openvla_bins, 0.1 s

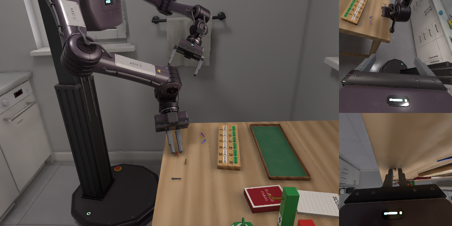R 23 117 843, 17 91 -37, 98 -13 14, 14. L 57 -195 1120, -37 87 -32, -92 -39 0, 110. Camera 489, -6 -90 -44

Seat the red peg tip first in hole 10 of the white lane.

128 128 128 128 128 128 1 128 128 128 128 128 128 255
